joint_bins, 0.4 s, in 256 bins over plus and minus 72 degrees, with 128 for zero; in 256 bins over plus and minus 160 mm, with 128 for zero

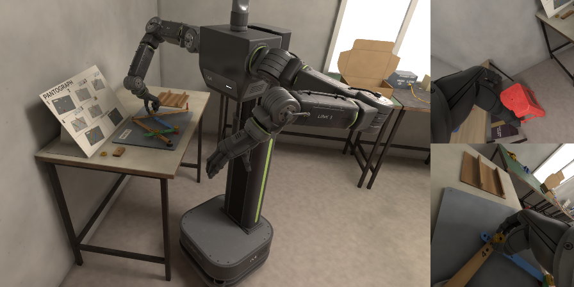R joints 7 93 -55 114 85 -81 -162, 181 -458 55, 0 0 -100, -100 -9 0, 18, tips 12 23 105, 20 54 105, 6 55 106, -9 35 50, -18 34 45. L joints 130 104 -122 124 91 -63 -8, 398 371 278, 0 0 -100, -87 50 0, 81, tips 13 10 103, 18 -89 104, 3 -90 105, -11 -90 102, -24 -88 86. Torso joints 748. Base. Camera 804 773 699, -56 -64 -52, -77 63 6

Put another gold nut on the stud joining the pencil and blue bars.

128 127 128 127 128 128 128 10 128 128 128 128 128 128 128 128 128 128 128 128 128 128 128 128 128 128 128 128 128 128 255 128 128 128 128 128 128 128 128 128 128 128 128 128 128 128 128 128 128 128
